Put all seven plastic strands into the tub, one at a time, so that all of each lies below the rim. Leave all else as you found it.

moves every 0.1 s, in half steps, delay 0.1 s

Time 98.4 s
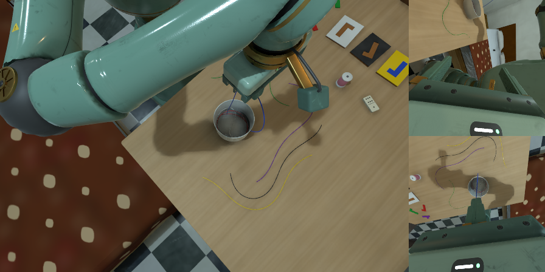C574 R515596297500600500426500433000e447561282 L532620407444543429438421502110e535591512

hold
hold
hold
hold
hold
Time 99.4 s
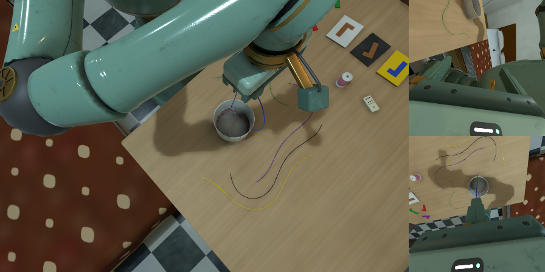C574 R515596297500600500426500433000e447561282 L532620407444543429438421502110e535591512

hold
hold
hold
hold
hold
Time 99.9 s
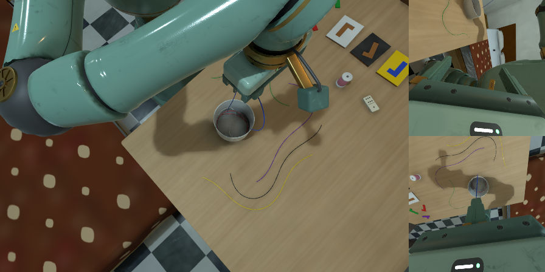C574 R515596297500600500426500433000e447561282 L532620407444543429438421502110e535591512

hold
hold
hold
hold
hold
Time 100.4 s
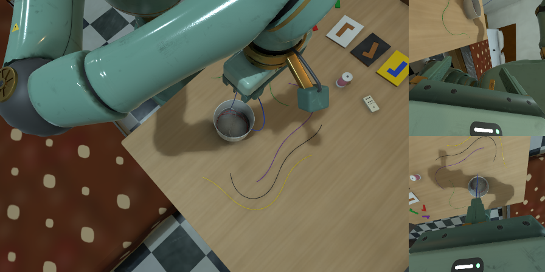C574 R515596297500600500426500433000e447561282 L532620407444543429438421502110e535591512

hold
hold
hold
hold
hold
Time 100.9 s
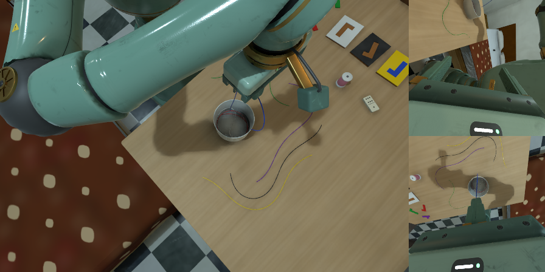C574 R515596297500600500426500433000e447561282 L532620407444543429438421502110e535591512

hold
hold
hold
hold
hold
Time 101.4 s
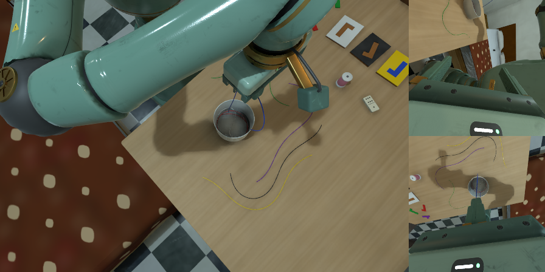C574 R515596297500600500426500433000e447561282 L532620407444543429438421502110e535591512

hold
hold
hold
hold
hold
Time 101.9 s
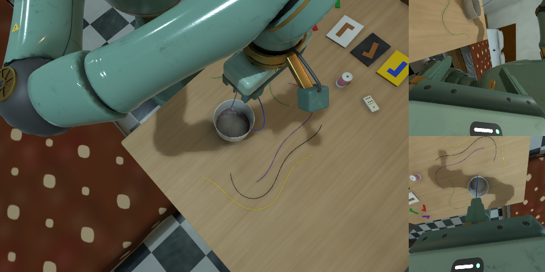C574 R515596297500600500426500433000e447561282 L532620407444543429438421502110e535591512

hold
hold
hold
R504526497
R504550497
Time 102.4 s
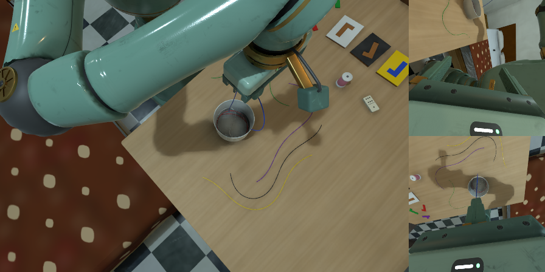C574 R516598297500600500426500433000e447562282 L532620407444543429438421502110e535591512

R493558512
R479546530498500499500
R468532546
R464526553
R470542545500502500500
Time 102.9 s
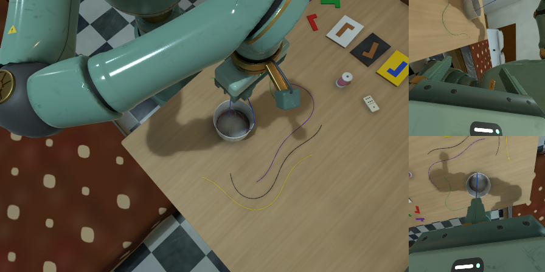C574 R510609305500600499425500433000e442562282 L532620407443543429438421502110e535591512

R485560531502512501500
R522566522502550501500
R558560519500590500500e562542504
R579552510500610500500
R579542494498616499500
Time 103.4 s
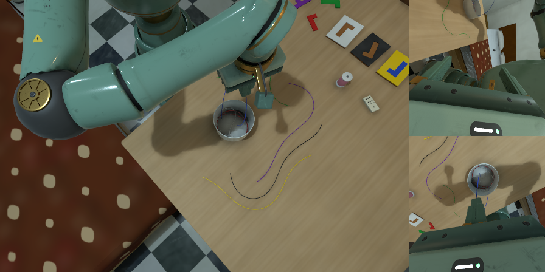C574 R518625311499600500402499482000e452570283 L532620407444543429438421502110e535591512

R551534457498616499500
R518524423498616499500
R480520409499618497500
R453520412499618497500
R430520432498616499500
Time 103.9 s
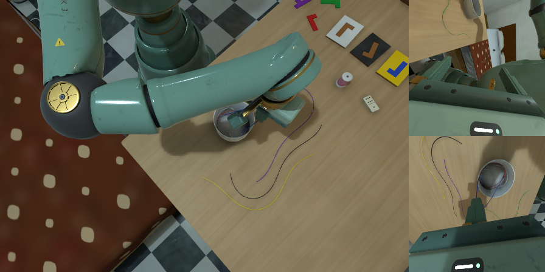C574 R522632296500600500428500570000e453571284 L532620407443543429438421502110e535591512

R415518455500614500500
R406518484500616500500
R405520511500614500500
R422526537500614500500
R446536557500614500500
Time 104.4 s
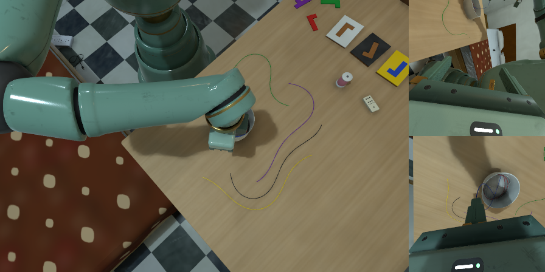C574 R500637290500600499524501597000e433560283 L532620407443543429438421502110e535591512

R488550562502616501500
R523564558502616501500
R537578541500612500500
R532582529500606500500
R530566528501586498500
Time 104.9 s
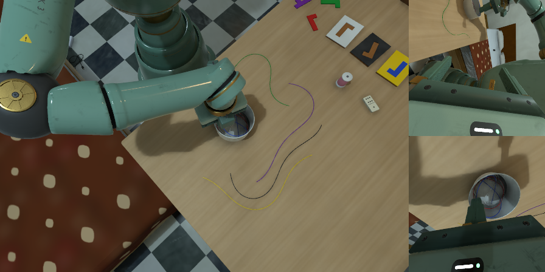C574 R502656304499600500598501521000e440570283 L532620407443543429438421502110e535591512

R531544531501564498500e542540507
R522520522498534499500
R510504508498512499500
hold
hold
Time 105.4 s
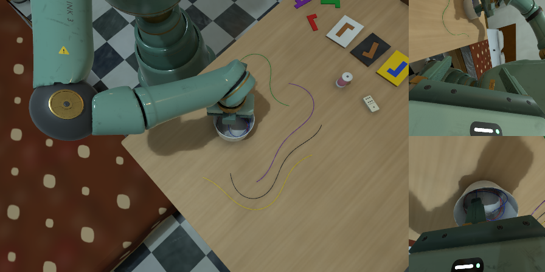C574 R506662308500600500600500491000e445575284 L532620407444543429438421502110e535591512

hold
R500500500500500500518
hold
hold
hold
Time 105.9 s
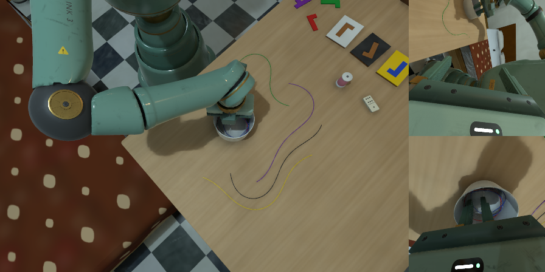C574 R506662308500600500600500491018e445575284 L532620407444543429438421502110e535591512

R499494502
R499470502
R500440500
R501414498
R502402492500496500510
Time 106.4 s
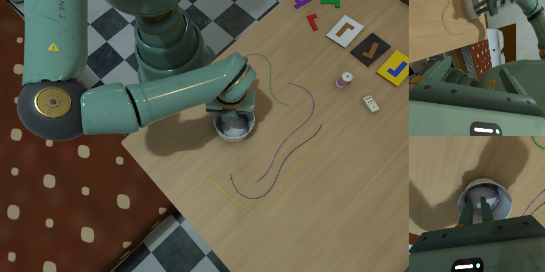C574 R506651308500600500600500491018e443570283 L532620407443543429438421502110e535591512

R509408468500478500500
R516428443502458501500
R522462416502446501500
R525490402500438500500
R528508396498432499500
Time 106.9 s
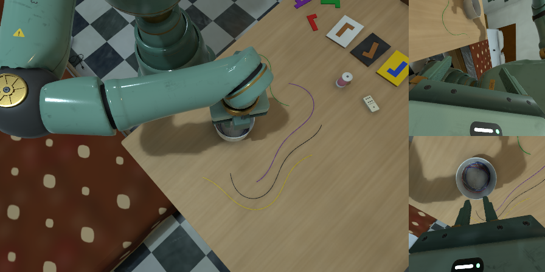C574 R510636295500600501597500522028e440565282 L532620407444543429438421502110e535591512

R528512396498424499500
R528512396497420501500
R528512396497418501500
R528514396498418499500
R527516394498420499500
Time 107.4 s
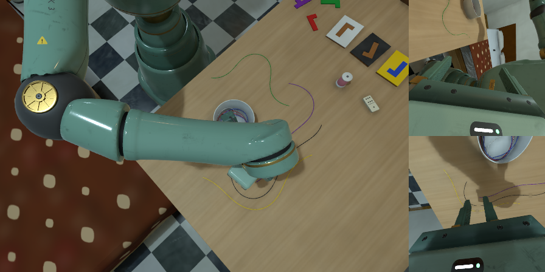C574 R518640265500600501554499584028e449571283 L532620407444543429438421502110e535591512

R527530403498428499500
R523546417496434500500
R514558446496440500500
R505554475496448500500
R500534491496468500500
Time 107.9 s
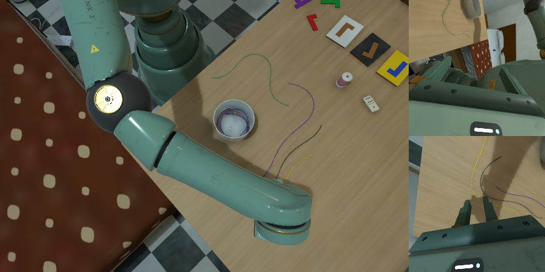C574 R522651248500600501499499600028e464580288 L532620407444543429438421502110e535591512

R499512497
R500502500
hold
R498504499500500500500
R499530493
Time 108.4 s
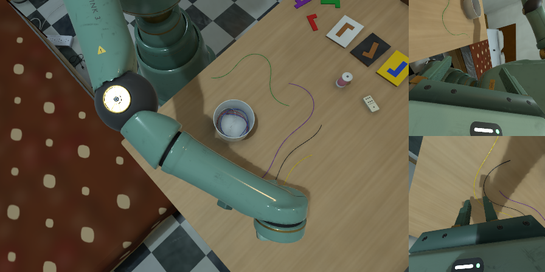C574 R522653248500600500494500600028e465581288 L532620407444543429438421502110e535591512

R501556487
R501560489
R500548496
R498530499
R498518499
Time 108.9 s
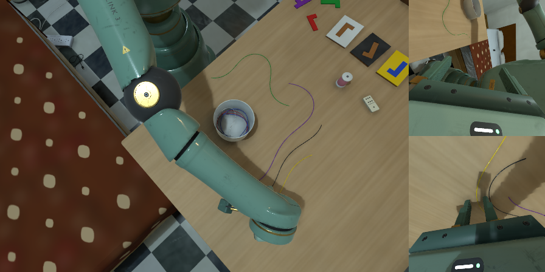C574 R522665246500600501494499600028e473586293 L532620407444543429438421502110e535591512

R500510500
hold
R500502500
R500502500498500499472
hold
R500502500500500500500
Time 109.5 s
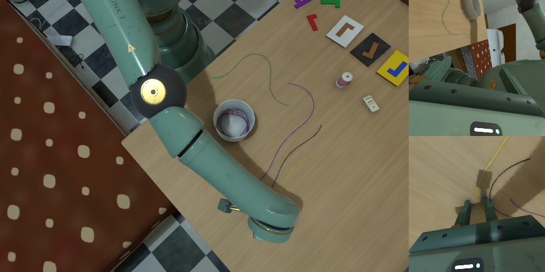C574 R522667246500600500494500600011e474587294 L532620407444543429438421502110e535591512

hold
hold
hold
R498470499
R498438499
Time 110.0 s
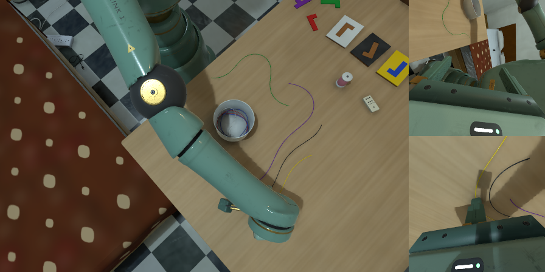C574 R523667246500600500494500600000e475587295 L532620407444543429438421502110e535591512

R497410501e449454465
R499398506500502500500
R494392515502506501500
R491390525503508499500
R484390541503514499500
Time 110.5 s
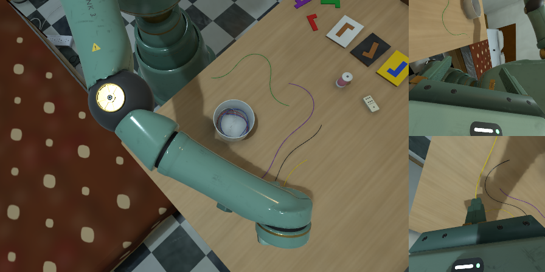C574 R522642248500600499496501600000e460575285 L532620407443543429438421502110e535591512

R480392557503520499500
R471392577502526501500
R466392593502532501500
R460400608503538502500
R457408618503542502500
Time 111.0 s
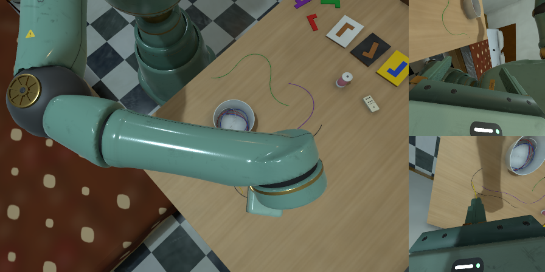C574 R516617263501600499515501599000e446564282 L532620407443543429438421502110e535591512

R455418622503542502500
R454428621503542502500
R457450614503540502500
R462472602503536502500
R468488587503530502500
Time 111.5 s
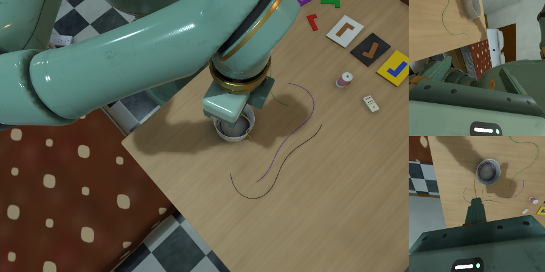C574 R504597296500600499552501585000e434556283 L532620407443543429438421502110e535591512

R473496570503524502500
R481498551502516501500
R488498534503512499500
R494500519
R497500510502502501500
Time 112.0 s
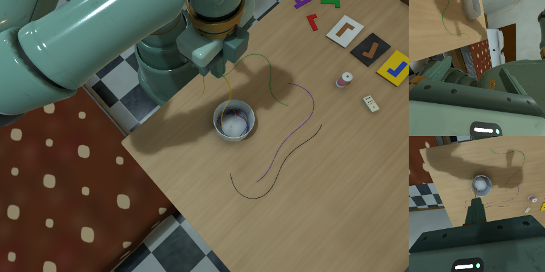C574 R499596310500600500566500575000e433555283 L532620407443543429438421502110e535591512

hold
R499498502
hold
hold
hold
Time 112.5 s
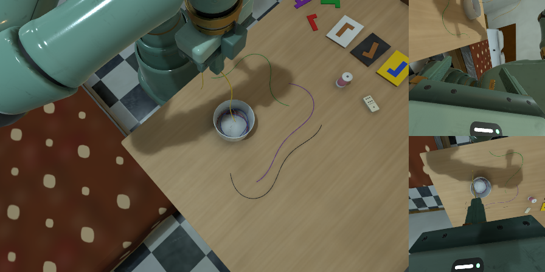C574 R499596310500600500566500575000e433555283 L532620407444543429438421502110e535591512

hold
hold
hold
hold
hold
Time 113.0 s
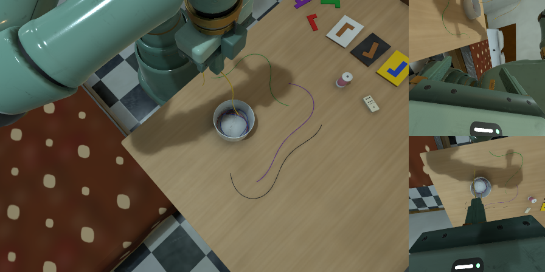C574 R499596310500600500566500575000e433555283 L532620407444543429438421502110e535591512

hold
hold
hold
hold
hold
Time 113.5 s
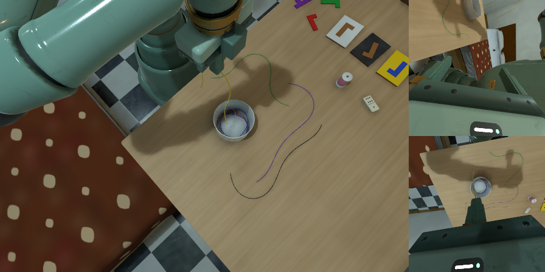C574 R499596310500600500566500575000e433555283 L532620407443543429438421502110e535591512

hold
hold
hold
hold
hold
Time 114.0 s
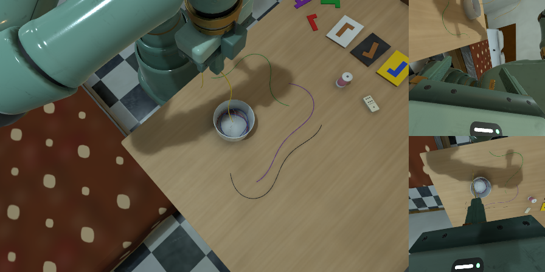C574 R499596310500600500566500575000e433555283 L532620407443543429438421502110e535591512

hold
hold
hold
hold
hold
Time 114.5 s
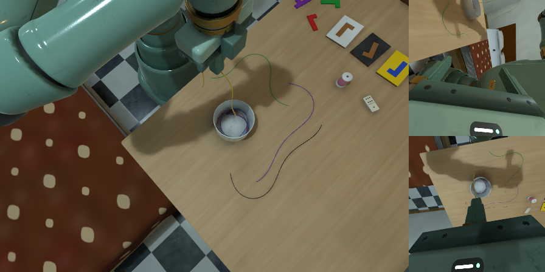C574 R499596310500600500566500575000e433555283 L532620407443543429438421502110e535591512

hold
hold
hold
hold
hold
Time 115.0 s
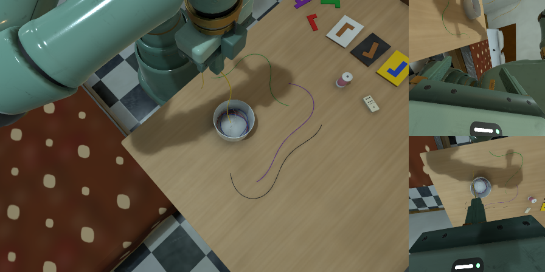C574 R499596310500600500566500575000e433555283 L532620407443543429438421502110e535591512

hold
hold
hold
hold
hold
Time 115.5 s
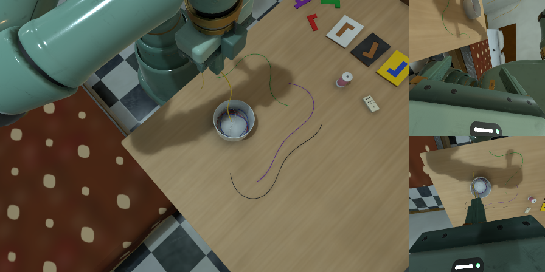C574 R499596310500600500566500575000e433555283 L532620407443543429438421502110e535591512

R510500506
R524502511
R530504512
R527506513
R514522508
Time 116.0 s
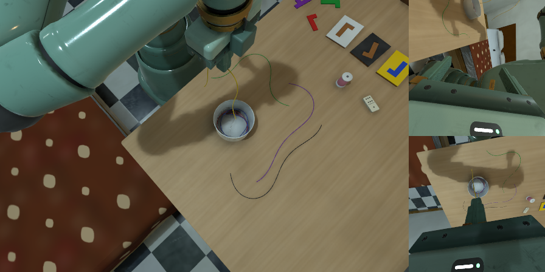C574 R503597312500600500566500575000e439558282 L532620407444543429438421502110e535591512

R507538499
R510546485
R524544472
R536528460
R541516454
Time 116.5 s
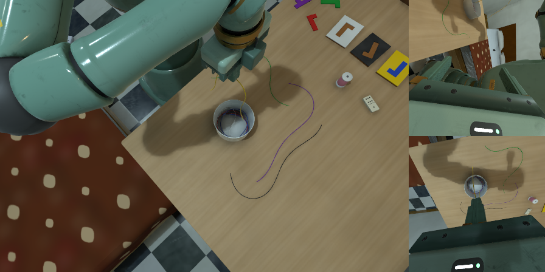C574 R508607309499600500566500575000e443561282 L532620407444543429438421502110e535591512

R541522454
R533536461498496499500
R509554475498476499500
R481562489499452497500
R447552493499424497500
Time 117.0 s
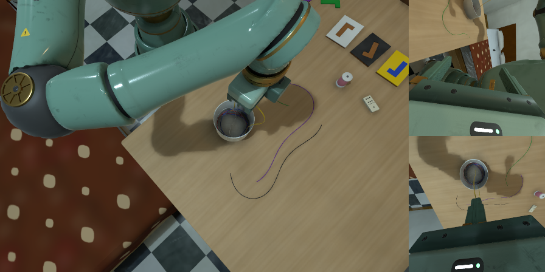C574 R516615300499600500561500579000e446565282 L532620407444543429438421502110e535591512

R424534492499402497500
R414526491500388500500
R415524496500384500500
R429526517500382500500e448458512
R450526541500384500500e473484508
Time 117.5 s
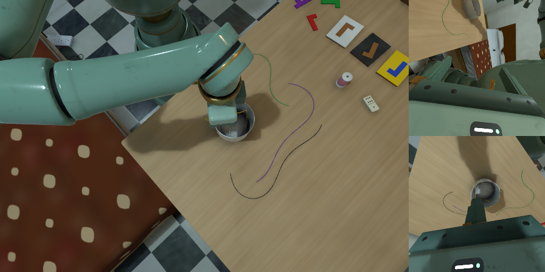C574 R498625298500600500479500598000e429554284 L532620407443543429438421502110e535591512

R483526564500384500500
R515526572500384500500
R542528569500384500500
R559528554500384500500
R572528531500386500500
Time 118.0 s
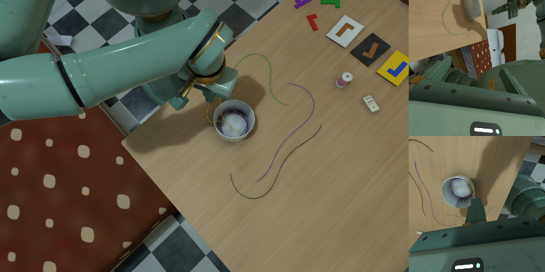C574 R496633313500600500405500530000e433559283 L532620407444543429438421502110e535591512

R576530508500386500500
R564542480500384500500
R545556461499384497500e528528507
R523566451499386497500
R508568449499386497500
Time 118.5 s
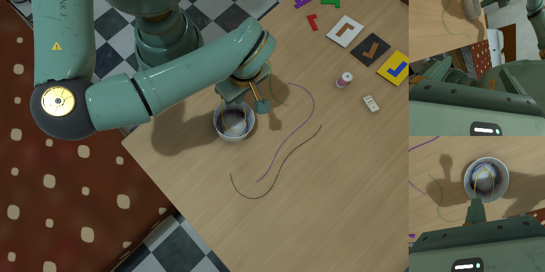C574 R513645312500600500433500426000e449575284 L532620407444543429438421502110e535591512

R494568449498386499500
R482562454499392497500
R470548476501412498500
R462532499498436499500
R473516508498466499500
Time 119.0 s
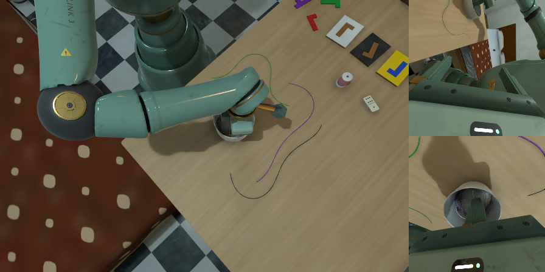C574 R511660303500600501512501401000e446577285 L532620407444543429438421502110e535591512

hold
hold
R500498500500500500500
hold
hold
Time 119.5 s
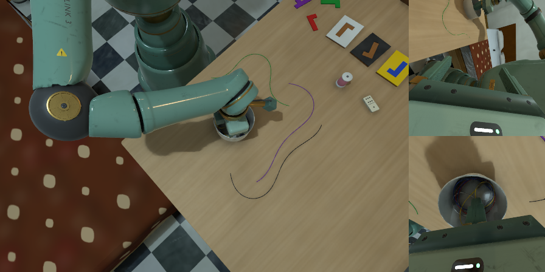C574 R507662304500600500527500404000e444577284 L532620407443543429438421502110e535591512

hold
R499500502500500500518
hold
hold
hold
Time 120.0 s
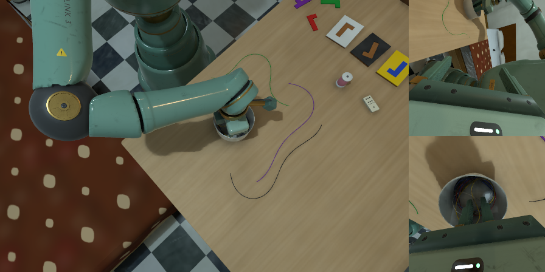C574 R507662304500600500527500404018e444577284 L532620407443543429438421502110e535591512

R500494500
R500470500
R500442500
R500418500
R503404506500504500510
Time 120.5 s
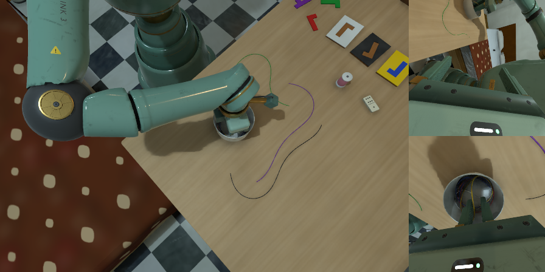C574 R507656304500600500527500404018e443574284 L532620407443543429438421502110e535591512

R513410526502518501500
R526426549502534501500
R540460572502544501500
R548490586499550502500
R551508593499556502500
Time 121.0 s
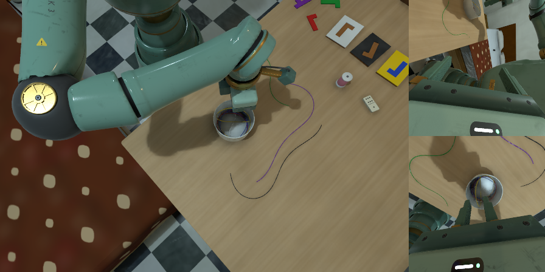C574 R514636315500600500503500400028e451574284 L532620407443543429438421502110e535591512

R550512594500560500500
R550512594500566500500
R550512592500568500500
R551512593500566500500
R548516591501562498500
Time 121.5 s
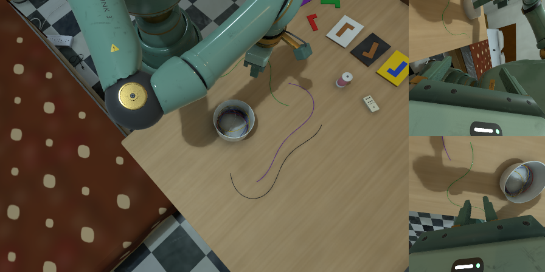C574 R526639337499600500453500412028e470583291 L532620407444543429438421502110e535591512

R545530584499558497500
R538546572499554497500
R524554548500550500500
R511552522501542498500
R502532505501526498500
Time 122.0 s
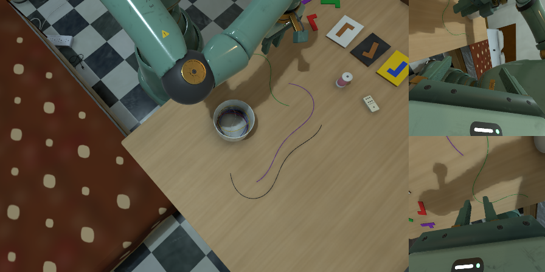C574 R537650357499600500414499449028e487592305 L532620407443543429438421502110e535591512

R497512501
hold
hold
R507530488500514500500
R514560478500528500500
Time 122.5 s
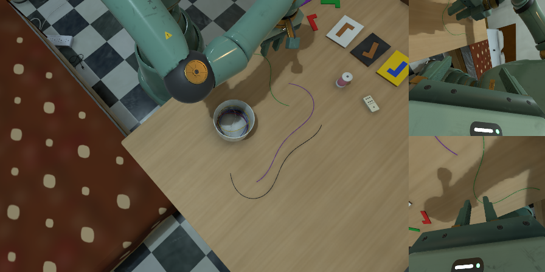C574 R537653357500600500410500456028e486594305 L532620407444543429438421502110e535591512

R510564483500534500500
R504548493501534498500
R500530500499520497500
R498520499498508499500
R500510500
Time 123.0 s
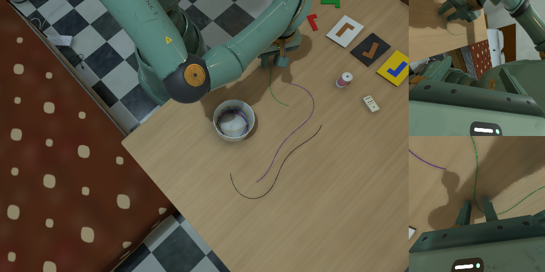C574 R539666354500600500402500479028e485599307 L532620407444543429438421502110e535591512

hold
hold
R498504499500500500472
hold
hold
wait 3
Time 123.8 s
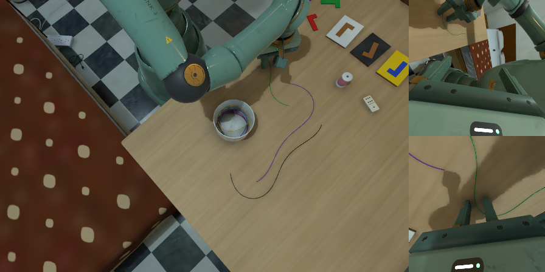C574 R539666354500600500402500480024e484599307 L532620407444543429438421502110e535591512

R500500500500500500503
hold
hold
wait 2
R500500500
R500500500500500500489
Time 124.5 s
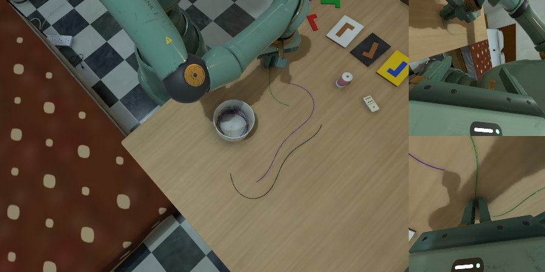C574 R539666354500600500402500480011e485599308 L532620407443543429438421502110e535591512

hold
hold
hold
R500496500
R500470500
R500440500
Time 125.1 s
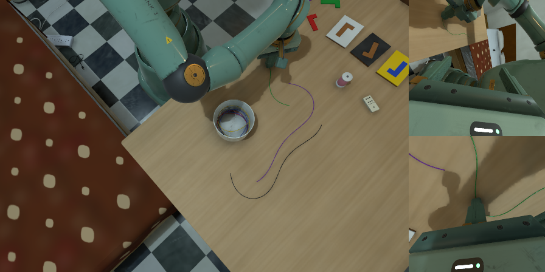C574 R539666354500600500402500480000e485599308 L532620407443543429438421502110e535591512

R498414499
R497402494500498500500
R492396482500494500500
R484394466499488502500
R476394445499482502500
